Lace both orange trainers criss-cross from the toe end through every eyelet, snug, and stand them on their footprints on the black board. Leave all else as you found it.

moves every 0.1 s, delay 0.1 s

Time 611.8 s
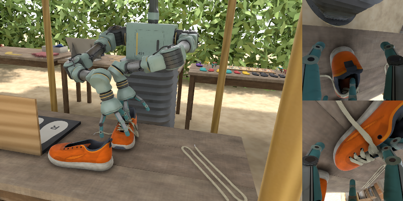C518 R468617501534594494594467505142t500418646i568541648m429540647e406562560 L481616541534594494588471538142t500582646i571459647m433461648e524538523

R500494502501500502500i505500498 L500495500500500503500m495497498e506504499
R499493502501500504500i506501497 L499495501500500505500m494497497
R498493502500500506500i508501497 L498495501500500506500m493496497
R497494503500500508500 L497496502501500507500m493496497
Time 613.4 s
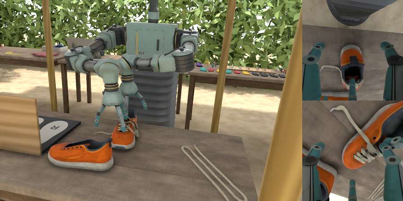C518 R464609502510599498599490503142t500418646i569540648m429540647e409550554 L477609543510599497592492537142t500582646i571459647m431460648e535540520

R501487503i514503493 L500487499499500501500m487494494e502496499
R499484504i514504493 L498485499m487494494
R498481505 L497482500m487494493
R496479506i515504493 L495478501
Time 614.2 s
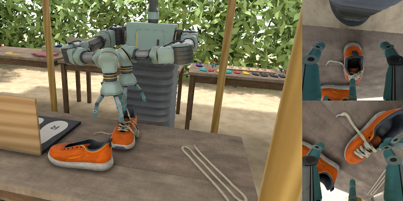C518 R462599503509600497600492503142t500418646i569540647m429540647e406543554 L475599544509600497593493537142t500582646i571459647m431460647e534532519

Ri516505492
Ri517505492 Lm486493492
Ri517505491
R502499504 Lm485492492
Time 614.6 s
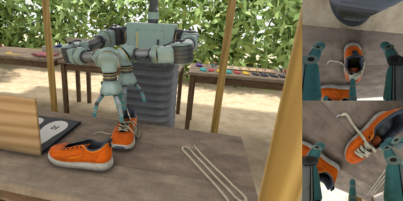C518 R462599503508600497600492503142t500418646i570541647m429540647e406542554 L475599544509600497593493537142t500582646i571459647m431460647e534532519

hold
hold
Ri517505491 Lm485492492
hold
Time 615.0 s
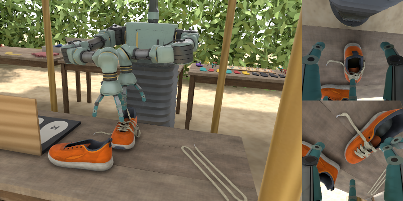C518 R462599503508600497600492503142t500418646i570541647m429540647e406542554 L475599544509600497593493537142t500582646i571459647m430460647e534532519

Ri518505491 Lm485491492
R498498505 L497498499
R493497508 L492496502m485491491
R488495510i518505491 L487495504
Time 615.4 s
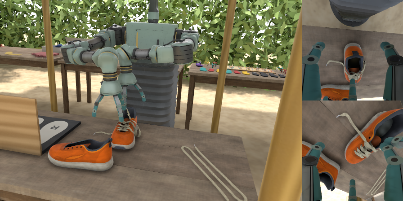C518 R461599503508600497600492503142t500418646i570541647m429540647e406542554 L474599545509600497593493537142t500582646i571459647m430459647e533532519

R486495512e488503507 L484494505m484492491
R482494513501500500500i518505491 L482494506500500501500
R479492514501501500500 L480492506500501501500
R476491515501502501500 L478490507500503502500m484491490
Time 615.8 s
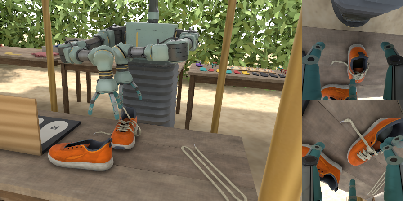C518 R455597506508600497600492502142t500418646i570541647m429540647e402542556 L469598547508600498593493537142t500582646i571459647m429459648e528530520

R475489516501502501500i519505490 L477489507499503502500e481499506
R474489516501502501500 L477490508499504502500e480501507
R473489516501502501500 L477490508499503502500e481500507
R473490517501502501500 L477490508499504502500m484490489e480500508
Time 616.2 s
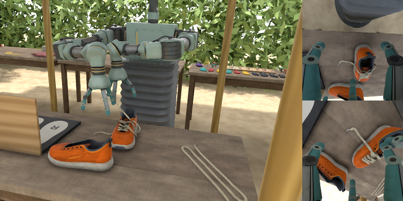C518 R446594510507600497600493498142t500418646i570541647m429540647e394540561 L461595551507600498594494533142t500582646i571459647m429460647e521529523

R472490517502502502500 L476490508500504502500
R472491517502503502500i519505489 L476491508500504502500m483491489
R472491517502503502500 L476491508500504502500
R471491517501503502500i519506489 L476491508499504502500
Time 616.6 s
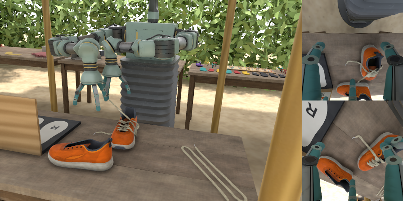C518 R436591514504600498600495494142t500418646i570540647m429540647e387536566 L453592555505600498596496529142t500582646i571459647m430459646e514528526

R471491518501503501500 L475491508499504502500m483491490
R471491518501503501500 L475491508499504502500
R472492518502503501500i519506490 L475491508500504502500m483490490
R475502516502503502500 L478501506500504503500
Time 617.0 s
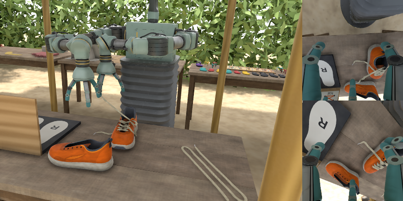C518 R426589519503600498599497489142t500418646i570541646m429540647e380534573 L445589559503600498597498524142t500582646i571459647m429460646e507527530

R479516514502503502500 L482516505500504503500e488525509
R483529513501503501500 L486529503499504502500m483490490
R485535512501502501500i520506489 L488535502499504502500
R489540510501501501500 L490539501
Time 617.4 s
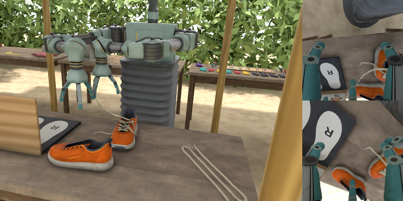C518 R418594523500600499599499484142t500418646i571541647m429540647e376535579 L438595562501600499598499519142t500582646i571459647m429460646e502532533

R494545508 L494545500
R498550507501500500500 L497550498m483489490e500544511
R501552506i519507489 L499552497e502546512
R501550505 L499550497
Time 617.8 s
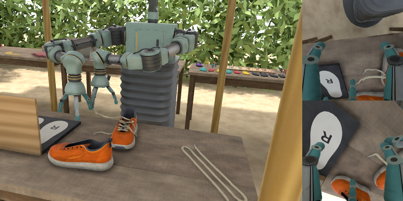C518 R414609524499600499598501482142t500418646i571540647m429540647e375544582 L436610563500600499599500517142t500582646i571459647m428459647e501544536

R502546504i520507489 L500545497
R501533500 L502532501
R499519494 L505518507m485491490
R497505488i519507489 L507505512
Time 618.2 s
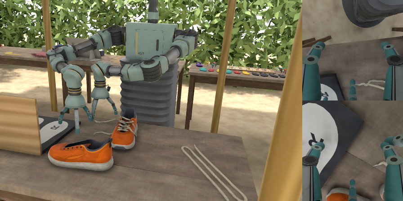C518 R414624524500600499598500482142t500418646i573541646m429540647e377553583 L436624564500600499599500517142t500582646i571459647m427458647e502557540

R495498485 L508498516
R496492486i510504493 L507492514m492495494
R497486491i503501498 L505486511m498499497
R499478495i490496506 L503479507m509505505
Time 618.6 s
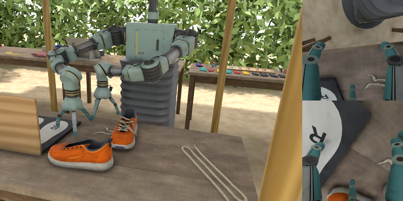C518 R412624519500600500598500483142t500418646i588547637m429540647e379554581 L438624568499600498598501517142t500582646i571459647m415451639e502557540

R500473499i484495509 L502473504m512507507
R501476500i485495508 L501476502m511506507
R501485501 L501485501m507504504
hold
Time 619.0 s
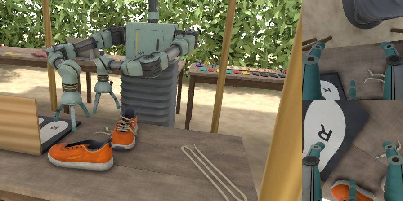C518 R412616519500600499599500483142t500418646i574542645m429540647e378550580 L439617569499600498598501517142t500582646i571459647m427457645e501551538

hold
hold
R508481500t500506500i494497500m505498499 L505482495
R515467500t500512500i489494500m510495499 L510467489e509478487
R518468501500501500500t500511500m510495499 L515466486500503501500e515480484
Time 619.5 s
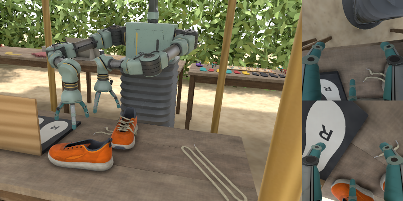C518 R413613518500600500598500483140t500422647i567539647m433539647e378549580 L439614568500600498598501517142t500582646i571459647m429458646e501550538

R517484504500503500500t500509500i491495500m510494500e504496494 L518480488500505501500
R514498506500504500500t500507500i490494500m511494500 L519493489500507501500
R512503506500505500500t500505500i490494500m511494500 L518497490499508501500
R511503506500505500500t500505500i491494500m510494500 L518498490499508501500
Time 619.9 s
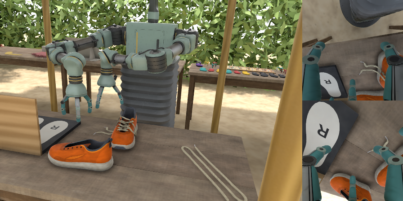C518 R418608519500600499598500480111t500434647i555532647m446531647e379545578 L444607563498600498599502512142t500582646i571459647m429458646e507545532

R511503506500505500500t500506500i490494500m510494500 L519498491499508501500
R512503506500505500500t500508500i490494500m511494500 L520498490500508501500
R512504505500504500500t500509500i490494499m510494497 L520498491500508501500
R513504505500504500500t500509500i490494494m510494492 L519498490499508501500
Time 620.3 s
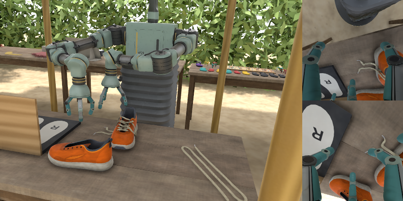C518 R421609521500600499597500474087t500443647i543525647m459524646e379546577 L450607560497600498600503502142t500582646i571459647m429458646e513545529

R512503505500504500500t500509500i489494490m511493488 L519498491499508501500e520506493
R512503506500505500500t500508500i489494488m511494490 L518498490499508501500e521507493
R511503506500505500500t500512494i490494491m510494494 L519498491499507501500e522506493
R512503506500505500500t500512490i491495495m509495497 L519498490499507501500e521505494
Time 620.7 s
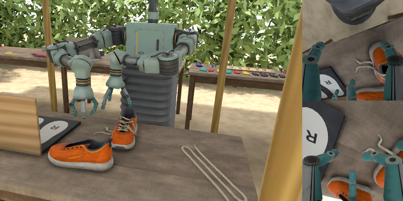C518 R425611522500600500595500469058t500454646i529516635m473516634e380547576 L456607556495600497600505493142t500582646i571459647m429458646e520546526

R512503505500505500500t500512488i491495498m509494499 L519498491499508501500
R512503505500505500500t500511491i489494499m510494499 L519498490499508501500
R512504505500505500500t500509496i491495500m505497500 L519498491499508501500
R512503506500505500500t500507498i496498500m505498499 L519498490499508501500
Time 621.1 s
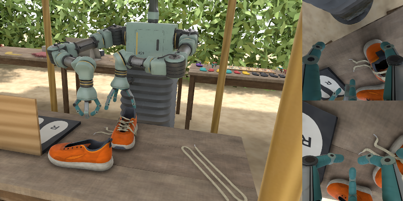C518 R429613524500600500593500463030t500470633i517510632m484509633e381548575 L462606552494600497598506483142t500582646i571459647m429458646e528548523

R512503506500504500500t500505500i497498500m502499500 L519498490499508501500
R512503506500504500500t500505500 L519498490499508501500
R512504505500504500500t500507500 L519498491499507501500
R512504505500505500500t500506500 L519498491499507501500
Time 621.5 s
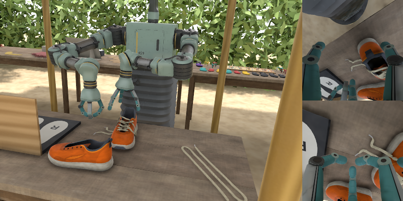C518 R433614525500600500591500459020t500477633i513508632m486508633e382548574 L468606548492600496596507474142t500582646i571459647m429458646e535548522

R512503505500505500500t500505500 L519498491499507501500e523507499
R512503506500505500500t500501499i499499499m502499499 L519498491499508501500
R512503506500505501500t500502498i496498497m505497497 L519498490498508501500
R512503506500505501500t500501499i499500499m501499499 L519498490498508501500
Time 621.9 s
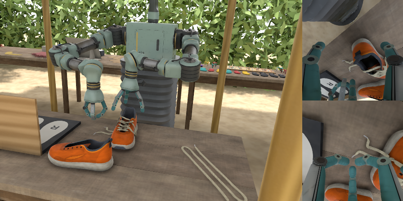C518 R436616527500600500588500453015t500483632i513507632m487507632e384549573 L474606545490599496594508466142t500582646i571459647m429458646e543550521

R511503505500505500500t500503499i497499498m502499498 L519498490498508501500
R511503505500505500500t500504499i497498498m503498498 L519498490499508500500
R511504506500505500500 L519498491499508500500
R512504506500504500500t500499502i503502503m497502503 L519498491499508501500
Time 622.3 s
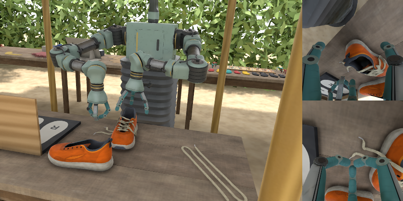C518 R440618528500600500586500448007t500486631i509505629m491505630e385550572 L480606541489599495590508457142t500582646i571459647m429458646e551551520

R512504506500504500500t500498502 L519498491498508501500
R512503505500504500500 L519498490498507501500e524508504
R512503506500505500500i502501501m498501501 L518498490498507501500e523507504
R511503506500505500500 L518498491499508501500e523507505
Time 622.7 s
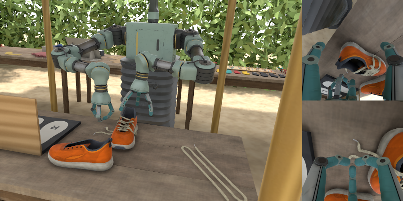C518 R444619529500600500583500444013t500485632i512507632m488507633e387551570 L486605537488599494586508449142t500582646i571459647m429458646e559552521

R511503506500505500500 L518498491499508501500
R512503505499505500500 L519497491499508501500
R511503505499504500500 L518498491498507501500
R508502504500503500500 L513498493
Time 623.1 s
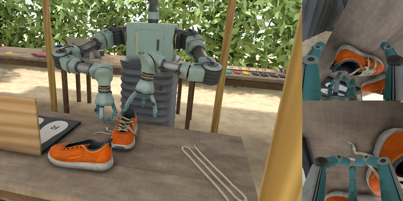C518 R448621531500600500579500439014t500485632i513508633m487507633e389552569 L492605534486599495580508441142t500582646i571459647m429458646e567553522

L507499497499503500500
hold
L500499501
hold
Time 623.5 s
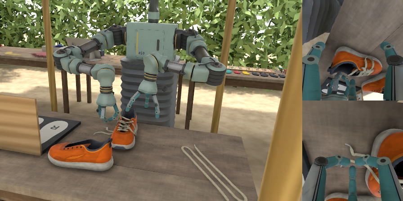C518 R449622532500600500578500438014t500485632i513508633m487507633e390553568 L494605532485599494578508438142t500582646i571459647m429458646e571553523

hold
hold
R500517500
R499533500500499500500
R499537501
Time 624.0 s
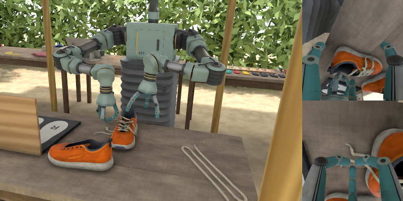C518 R449622531500600500578500438014t500485632i513508633m487507633e390554569 L494605532485599494578508438142t500582646i571459647m429458646e571553523

R500524501
R500512501
R500508501499500500500
hold
